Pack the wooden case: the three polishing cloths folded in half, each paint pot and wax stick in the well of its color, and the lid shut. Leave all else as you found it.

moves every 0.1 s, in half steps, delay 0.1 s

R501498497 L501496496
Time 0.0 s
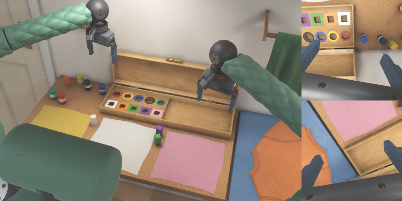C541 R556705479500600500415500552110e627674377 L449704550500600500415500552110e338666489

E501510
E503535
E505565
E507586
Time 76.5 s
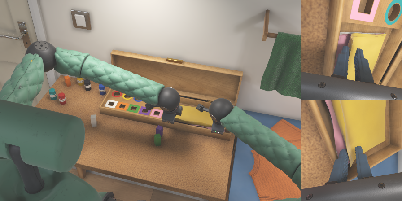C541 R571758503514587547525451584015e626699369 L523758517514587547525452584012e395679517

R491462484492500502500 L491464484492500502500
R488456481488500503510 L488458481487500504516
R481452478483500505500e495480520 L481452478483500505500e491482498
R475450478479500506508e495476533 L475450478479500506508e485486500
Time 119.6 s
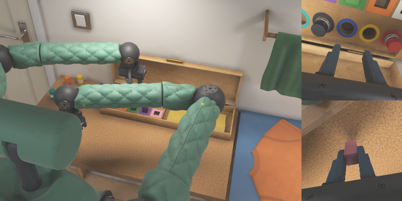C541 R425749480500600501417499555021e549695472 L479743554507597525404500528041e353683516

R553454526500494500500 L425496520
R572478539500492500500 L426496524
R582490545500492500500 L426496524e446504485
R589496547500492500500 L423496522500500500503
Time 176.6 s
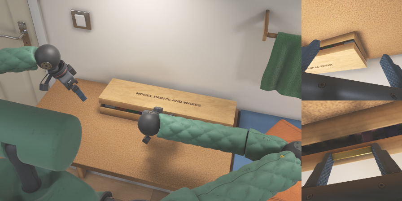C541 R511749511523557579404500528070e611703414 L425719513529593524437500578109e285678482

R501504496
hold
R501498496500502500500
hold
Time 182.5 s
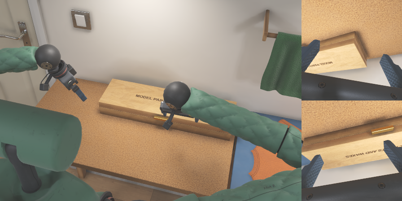C541 R528724483514588545404501528110e623683386 L425719513529593524437500578109e285678482

hold
hold
hold
hold
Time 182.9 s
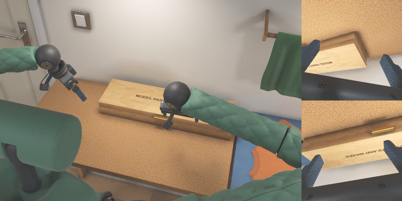C541 R528724483514588545404501528110e623683386 L425719513529593524437500578109e285678482

hold
hold
hold
hold
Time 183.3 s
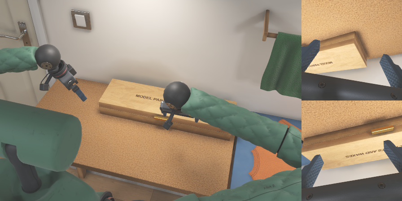C541 R528724483514588545404501528110e623683386 L425719513529593524437500578109e285678482

done
